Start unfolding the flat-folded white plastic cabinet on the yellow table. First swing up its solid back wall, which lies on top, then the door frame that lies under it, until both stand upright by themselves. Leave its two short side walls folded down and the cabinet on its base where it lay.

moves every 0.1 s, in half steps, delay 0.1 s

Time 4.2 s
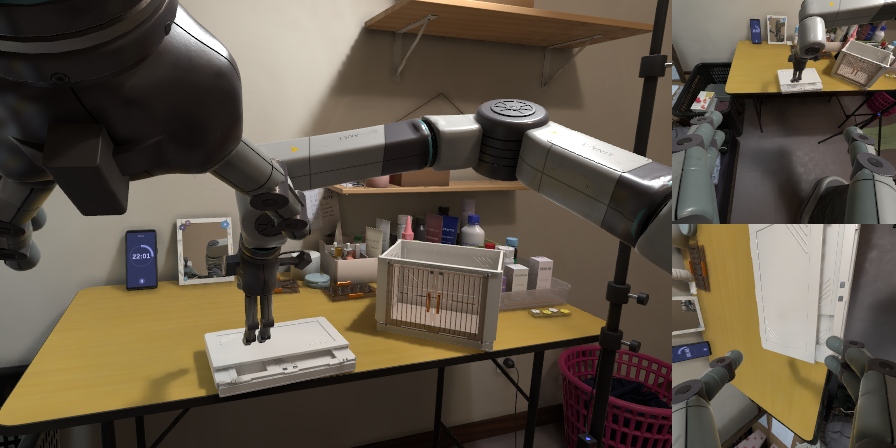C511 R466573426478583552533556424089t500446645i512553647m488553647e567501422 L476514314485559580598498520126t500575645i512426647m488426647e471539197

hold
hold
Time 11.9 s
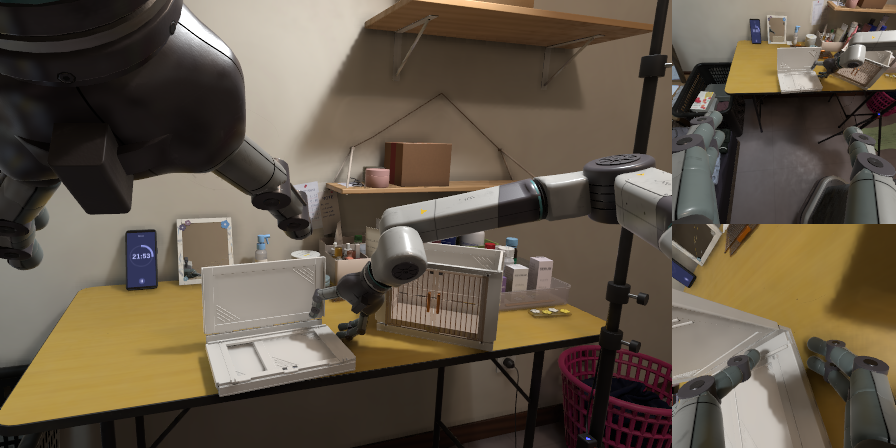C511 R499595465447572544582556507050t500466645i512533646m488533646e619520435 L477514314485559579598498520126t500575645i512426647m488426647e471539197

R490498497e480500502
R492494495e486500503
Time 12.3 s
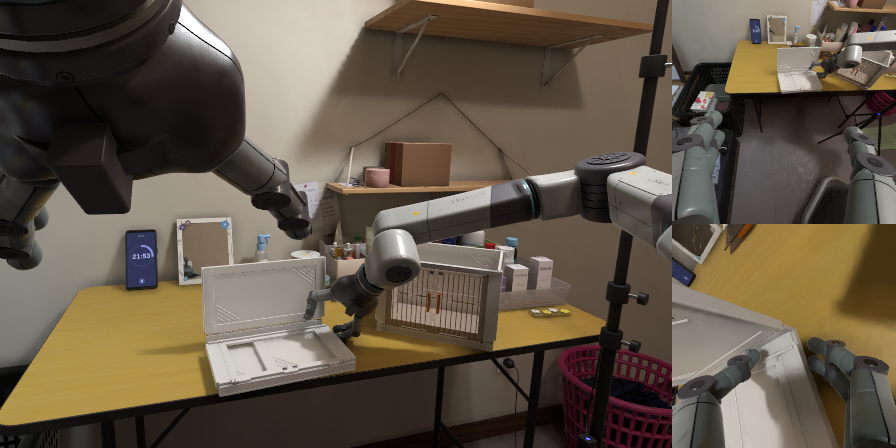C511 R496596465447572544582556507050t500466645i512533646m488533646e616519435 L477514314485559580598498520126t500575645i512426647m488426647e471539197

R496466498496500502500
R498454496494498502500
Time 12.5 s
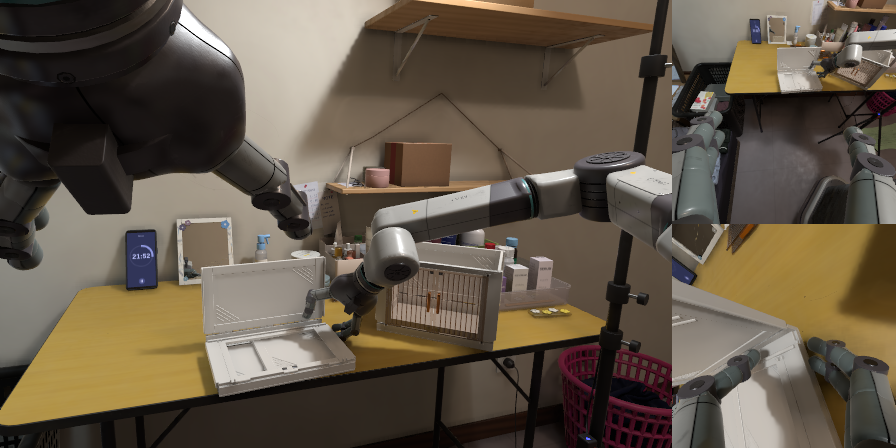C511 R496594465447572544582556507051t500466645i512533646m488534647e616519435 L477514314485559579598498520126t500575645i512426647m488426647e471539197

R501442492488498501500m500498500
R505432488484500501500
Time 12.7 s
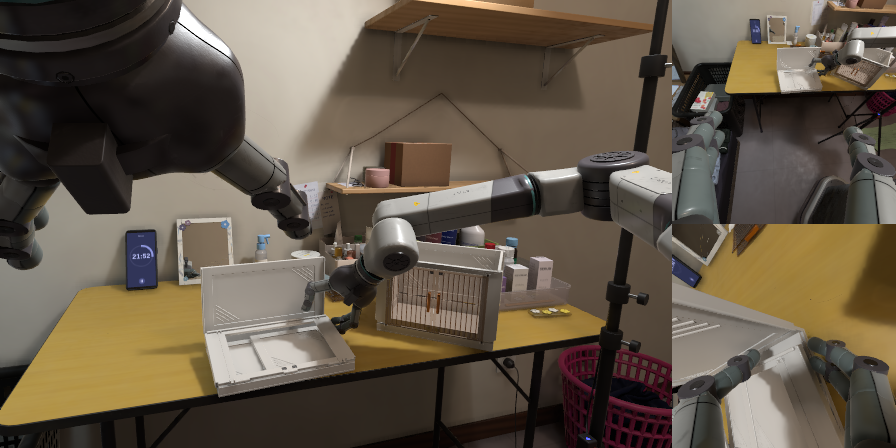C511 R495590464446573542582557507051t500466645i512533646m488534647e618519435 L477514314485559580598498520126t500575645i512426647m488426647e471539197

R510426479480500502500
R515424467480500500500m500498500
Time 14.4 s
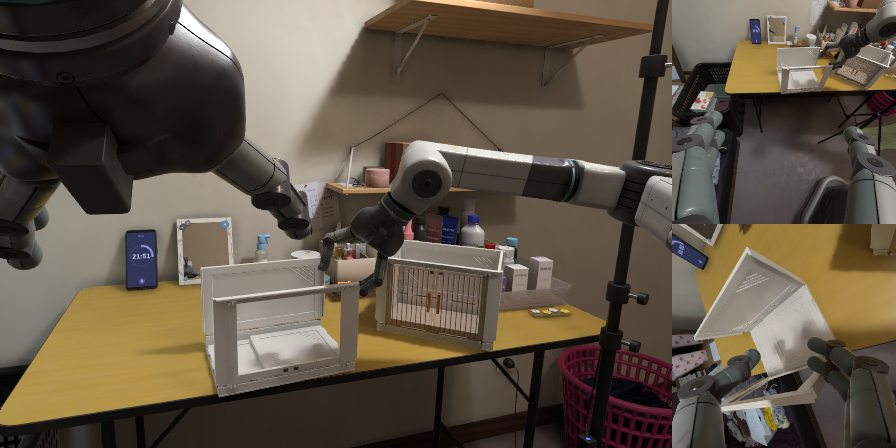C511 R504563443446580525582557494051t500465645i512533646m488533647e630522432 L477514314485559580598498520126t500575645i512426647m488426647e471540197

R525458506t500483500i500517500m500517500
R532444503t500482500i500518500m500518500
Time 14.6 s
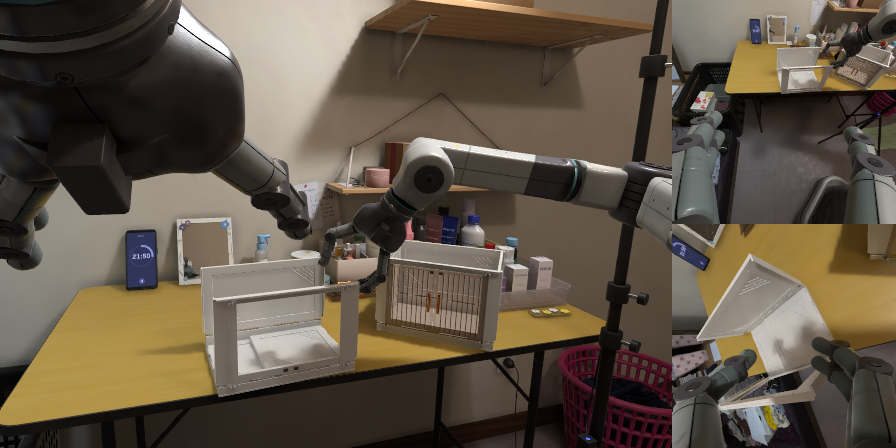C511 R506561444446580525582557494064t500459646i512540647m488540647e631523432 L477514314485559580598498520126t500575645i512426647m488426647e471540197

R538434493
R543428481
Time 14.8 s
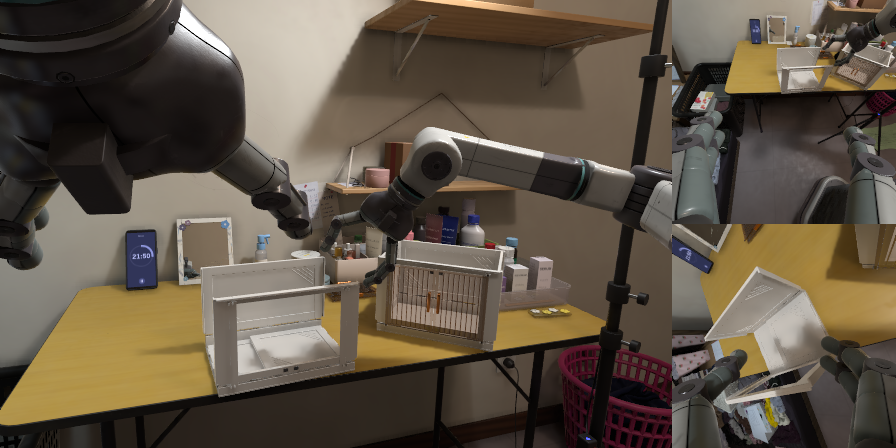C511 R508556445445580525582558494079t500451646i512548647m488548647e634525431 L477514314485559580598498520126t500575645i512426647m488426647e471540197

R544428470
R541430463
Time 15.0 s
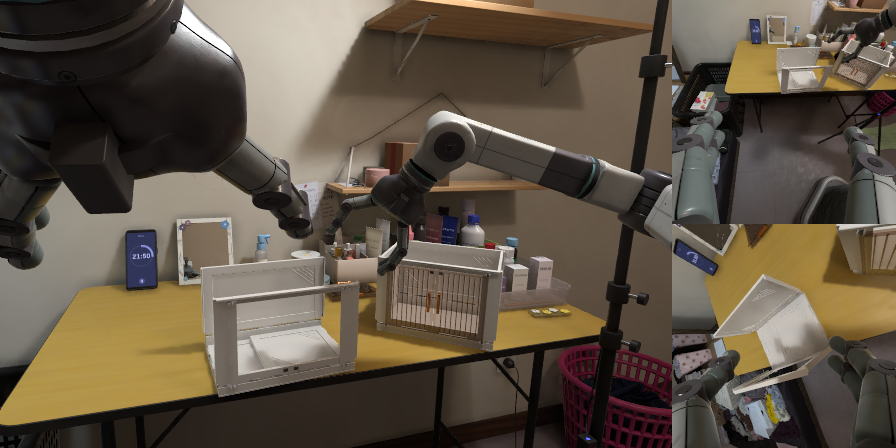C511 R513547443445580525582558494098t500442646i512557647m488557647e636527431 L477514314485559580598498520126t500575645i512426647m488426647e471540197

R533446463
R524464470
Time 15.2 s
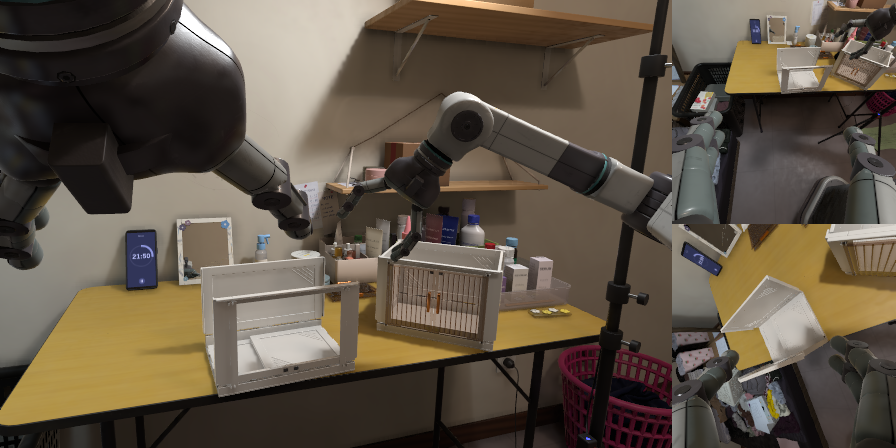C511 R518540439445580525581558494099t500442646i512557647m488557647e637528430 L477514314485559580598498520126t500575645i512426647m488426647e471540197

R513482483
hold
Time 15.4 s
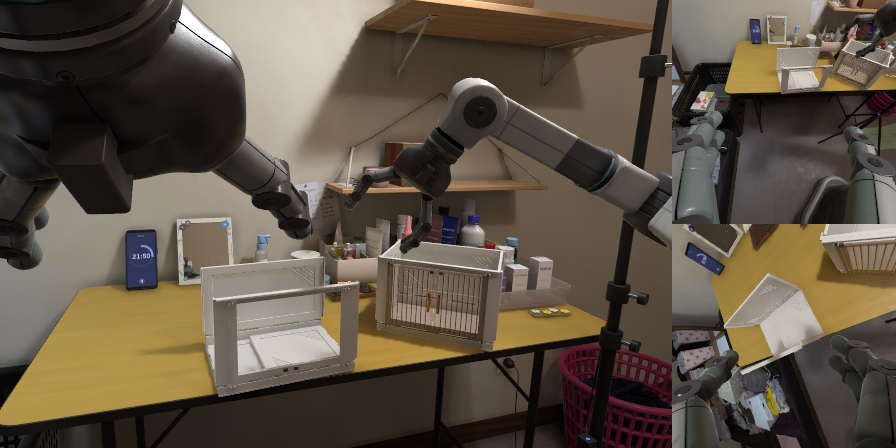C511 R521536436445580526582558494099t500441646i512557647m488557647e638528430 L477514314485559580598498520126t500575645i512426647m488426647e471540197

hold
hold
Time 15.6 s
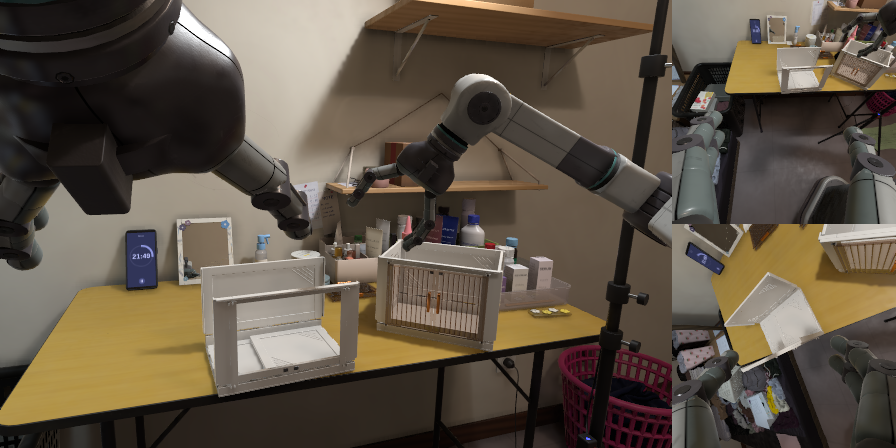C511 R521536435446580525582557494099t500441646i512557647m488557647e638528430 L477514314485559580598498520126t500575645i512426647m488426647e471540197

hold
hold
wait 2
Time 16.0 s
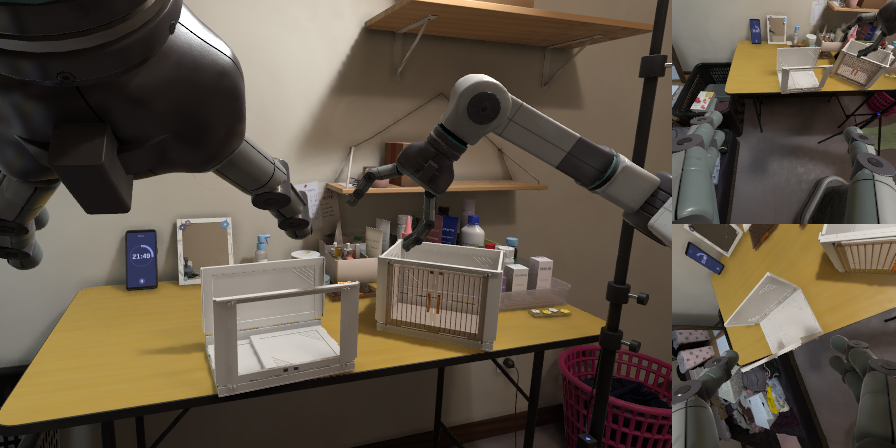C511 R521536435446580525582557494099t500441646i512557647m488557647e638528430 L477514314485559580598498520126t500575645i512426647m488426647e471540197

hold
hold
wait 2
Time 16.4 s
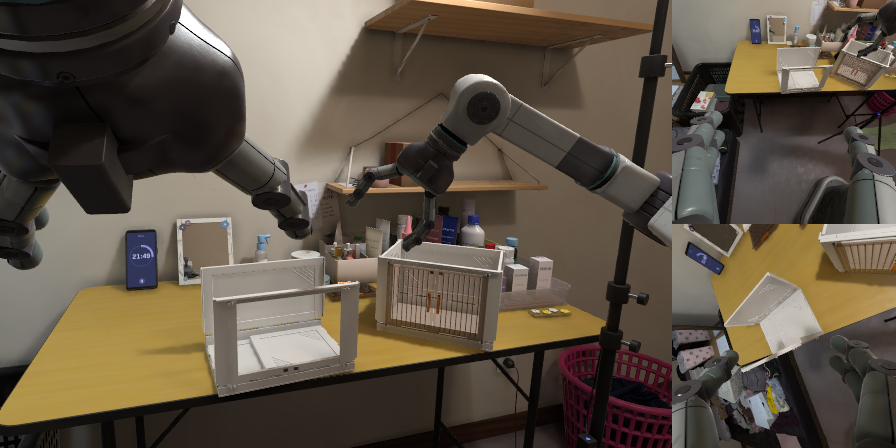C511 R521536435446580525582557494099t500441646i512557647m488557647e638528430 L477514314485559580598498520126t500575645i512426647m488426647e471540197

hold
hold
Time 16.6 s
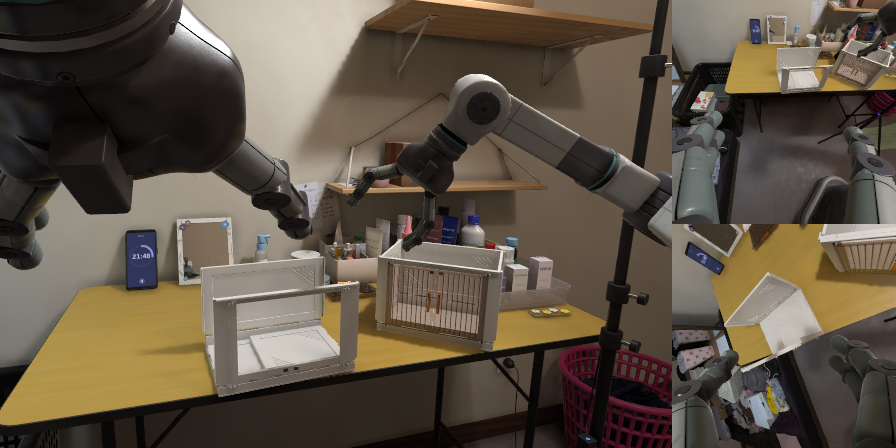C511 R521536435446580525582557494099t500441646i512557647m488557647e638528430 L477514314485559580598498520126t500575645i512426647m488426647e471540197

hold
hold
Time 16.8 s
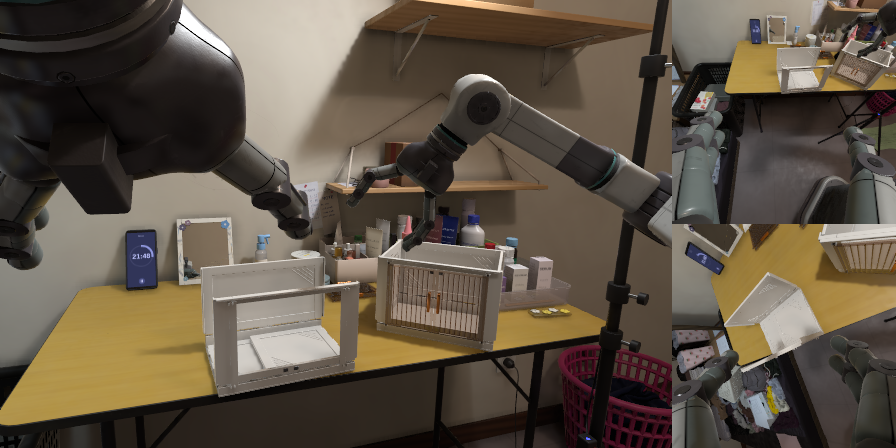C511 R521536435446580525582557494099t500441646i512557647m488557647e638528430 L477514314485559580598498520126t500575645i512426647m488426647e471540197

hold
hold
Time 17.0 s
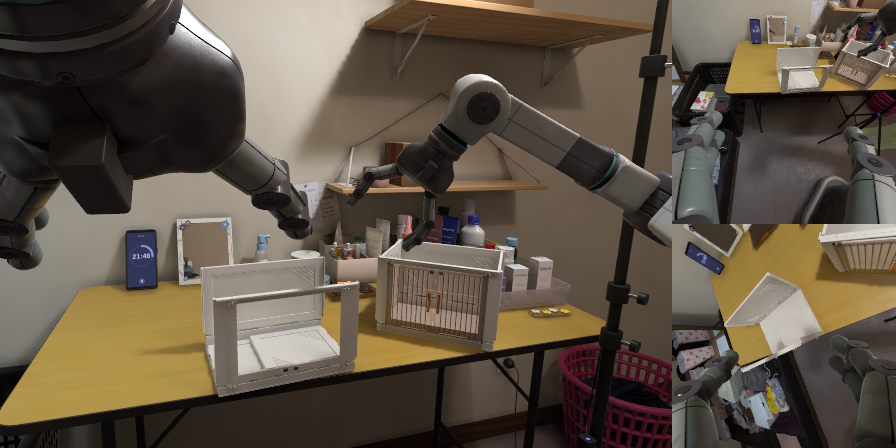C511 R521536435446580525582557494099t500441646i512557647m488557647e638528430 L477514314485559580598498520126t500575645i512426647m488426647e471540197

done
